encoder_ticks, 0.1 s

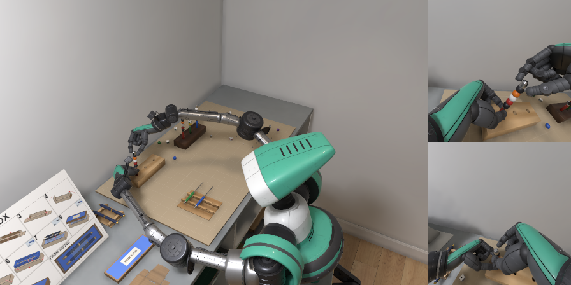R joints 131 34 -100 66 102 -52 56, 744 -114 170, 11 58 -81, 98 -18 0, 9, tips 15 29 124, 15 65 126, 6 43 74, -10 40 66, -22 39 59. L joints 99 8 -63 43 104 -44 29, 749 -102 79, -15 -86 -49, -98 18 0, 0, tips 15 -36 124, 16 -55 125, 6 -45 63, -11 -42 56, -22 -42 51. Torso joints 123. Base. Camera 10 905 1092, 29 -76 -58, -93 -36 1
3541,2440,914,2801,3211,1455,2682,9,15,29,124,15,65,126,6,43,74,-10,40,66,-22,39,59,3171,2135,1331,2537,3230,1548,2378,0,15,-36,124,16,-55,125,6,-45,63,-11,-42,56,-22,-42,51,123,0,0,2048

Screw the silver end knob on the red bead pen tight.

3542,2439,914,2801,3209,1454,2685,3,15,33,124,15,60,126,6,43,74,-10,41,66,-21,40,59,3171,2135,1331,2536,3230,1548,2377,0,18,-61,114,21,-32,114,6,-45,62,-11,-43,56,-22,-42,50,122,0,0,2048
